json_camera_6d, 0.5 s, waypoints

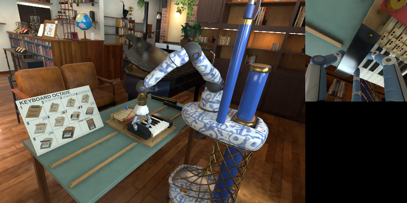R -77 151 1068, -8 92 39, 60 -26 75, 54, tips 0 -39 147, 28 18 147, -28 18 147. Base. Camera 650, 8 -92 -38
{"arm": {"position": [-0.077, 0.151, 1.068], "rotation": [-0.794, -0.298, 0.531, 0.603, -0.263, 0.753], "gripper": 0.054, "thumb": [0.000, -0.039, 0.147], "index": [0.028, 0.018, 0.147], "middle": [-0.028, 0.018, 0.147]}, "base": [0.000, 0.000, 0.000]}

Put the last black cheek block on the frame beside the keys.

{"arm": {"position": [-0.074, 0.157, 1.074], "rotation": [-0.796, -0.297, 0.527, 0.599, -0.260, 0.757], "gripper": 0.039, "thumb": [0.000, -0.024, 0.143], "index": [0.025, 0.009, 0.145], "middle": [-0.025, 0.008, 0.145]}, "base": [0.000, 0.000, 0.000]}
